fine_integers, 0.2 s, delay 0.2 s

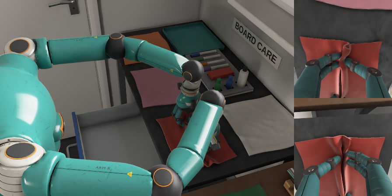R 611 -161 817, -1 0 -100, -100 -1 1, 13, tips 0 -14 142, 12 16 144, -12 16 144. L 615 -12 817, -1 0 -100, 100 0 -1, 9, tips 0 12 141, 12 -14 144, -12 -14 144. Base. Camera 263 -681 1622, 21 70 -68, 96 -29 -1
61062,-16116,81686,22260,-22139,-103,1276,0,-1417,14164,1152,1578,14419,-1151,1560,14396,61482,-1180,81693,-22120,-22225,150,875,0,1195,14092,1152,-1387,14369,-1152,-1394,14371,0,0,0

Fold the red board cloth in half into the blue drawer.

61104,-16114,81622,22266,-22140,-101,3943,0,-2969,14580,1152,2819,14681,-1151,2829,14667,61515,-1191,81649,-22124,-22224,154,3871,0,2918,14569,1151,-2831,14712,-1151,-2842,14702,8,0,1
